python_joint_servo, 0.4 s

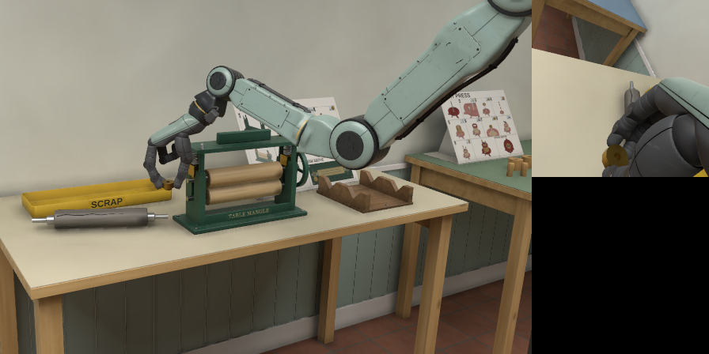R joints 26 35 75 16 -76 -26, 742 -241 156, 1 0 -100, 100 1 1, 19, tips 19 36 149, 31 76 150, 8 73 149, -14 51 68. Torso joints 662. Base. Camera 368 1101 558, 11 -96 -27, -99 -12 5
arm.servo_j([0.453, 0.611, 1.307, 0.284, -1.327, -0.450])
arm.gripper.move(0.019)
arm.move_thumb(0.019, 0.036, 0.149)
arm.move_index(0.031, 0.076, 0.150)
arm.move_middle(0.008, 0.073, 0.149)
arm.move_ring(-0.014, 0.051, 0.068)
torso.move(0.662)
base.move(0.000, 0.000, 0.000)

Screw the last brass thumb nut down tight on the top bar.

arm.servo_j([0.618, 0.773, 1.211, 0.510, -1.566, -0.827])
arm.gripper.move(0.004)
arm.move_thumb(0.021, 0.055, 0.143)
arm.move_index(0.029, 0.065, 0.147)
arm.move_middle(0.007, 0.066, 0.146)
